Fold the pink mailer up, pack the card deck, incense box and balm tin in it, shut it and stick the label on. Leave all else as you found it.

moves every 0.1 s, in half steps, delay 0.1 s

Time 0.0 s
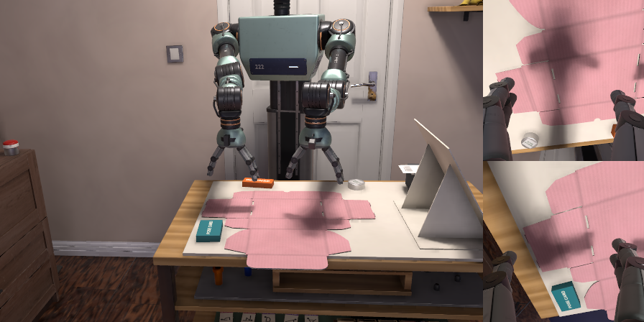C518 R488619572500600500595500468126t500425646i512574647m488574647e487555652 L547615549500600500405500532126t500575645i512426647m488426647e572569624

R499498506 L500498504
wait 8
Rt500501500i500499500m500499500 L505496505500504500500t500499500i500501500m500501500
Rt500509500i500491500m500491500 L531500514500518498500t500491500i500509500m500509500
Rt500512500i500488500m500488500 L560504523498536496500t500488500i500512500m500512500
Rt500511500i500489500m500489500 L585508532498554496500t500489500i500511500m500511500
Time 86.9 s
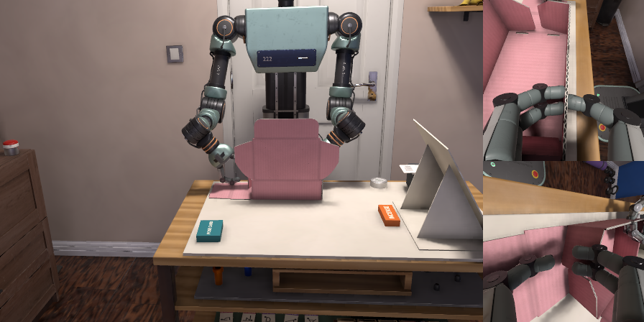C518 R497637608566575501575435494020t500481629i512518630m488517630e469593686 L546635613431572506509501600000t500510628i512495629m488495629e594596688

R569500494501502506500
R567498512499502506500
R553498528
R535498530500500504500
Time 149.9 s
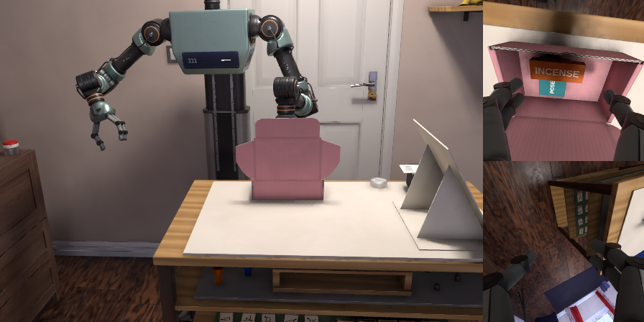C518 R378608637535588467589458482074t500454646i512545647m488545647e349567735 L534618603499599484600500498106t500562646i512439647m488439647e561589682

L612492505500462502500t500502500i500501500m500499500
L614492508500460500500t500505500i500502500m500502500
L612492507500460500500t500502500i500502500m500502500
L612492505500460500500t500497500
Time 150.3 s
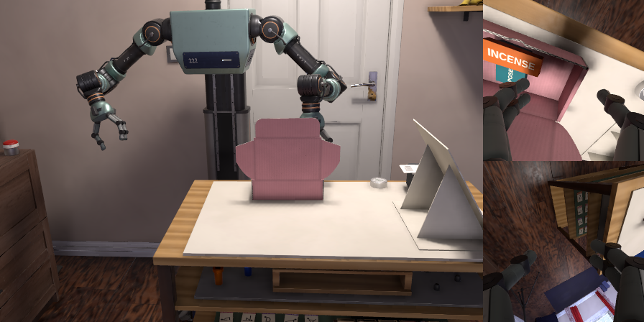C518 R379608637535588467589458482074t500454646i512545647m488545647e349567735 L554617604502599485598501521093t500556646i512446647m488445647e587570685

L612498503500464500500m500501500
L615506502500466500500t500492500i500505500m500504500
L615514500498472500500t500499500i500501500m500501500
L609522497498476500500t500496500i500504500m500504500
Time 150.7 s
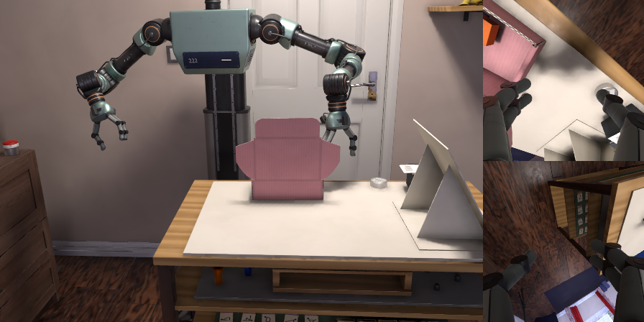C518 R379608637535588467589458482074t500454646i512545647m488545647e349567735 L581617605507599486587501549089t500554646i512449647m488448647e603544686

L605530494500480500500t500501500i500498500m500499500
L601536494500482500500
L583532496500486500500
L563524499500490498500
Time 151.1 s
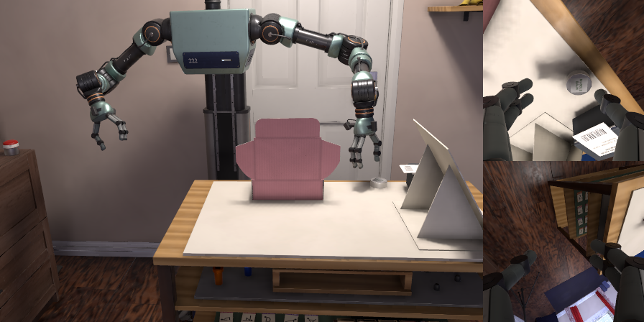C518 R379608637535588467589458482074t500454646i512545647m488545647e349567735 L601623603508599487579502561085t500552646i512450647m488450647e604541686

L532512500
L510502501498498498500
hold
hold
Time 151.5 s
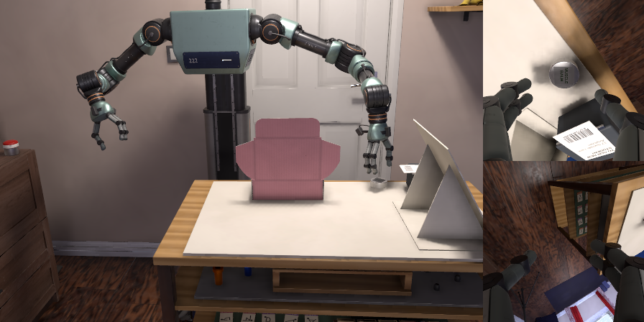C518 R379608637535588467589458482074t500454646i512545647m488545647e349567735 L612627602509599488575501566087t500553646i512449647m488449647e602546686

hold
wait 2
L498496502
hold
hold
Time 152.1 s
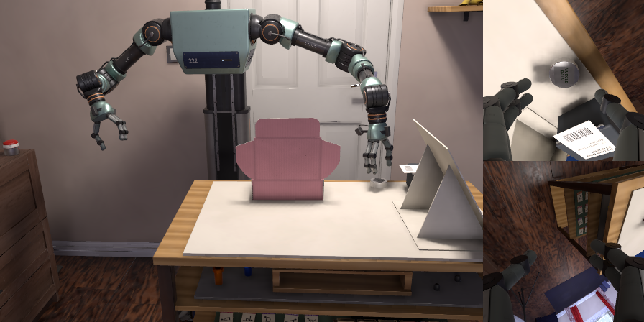C518 R379608637535588467589458482074t500454646i512545647m488545647e349567735 L612627602510599487575501566087t500553646i512449647m488449647e602546686

hold
L504526502t500491500i500508500m500507500
L506554503t500498500i500501500m500501500
L502566504t500494500i500503500m500503500
L500556502t500499500i500505500m500504500
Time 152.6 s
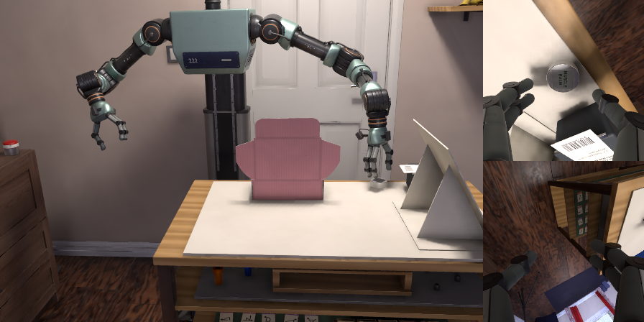C518 R379608637535588467589458482074t500454646i512545647m488545647e349567735 L612633603509599487575501566079t500548646i512452647m488452647e599552686

L498534502t500494500i500505500
Lt500499500
L500498502t500498500i500504500m500504500
Lt500499500m500504500
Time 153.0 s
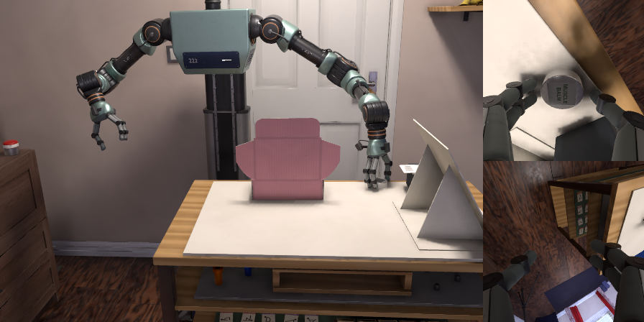C518 R379608637535588467589458482074t500454646i512545647m488545647e349567735 L612641603509599487575501566072t500545646i512456647m488456647e595560685

hold
Lt500496500i500505500m500505500
Li500505500m500505500
Lt500496500i500505500m500505500
Lt500495500i500505500m500505500
Li500505500m500505500
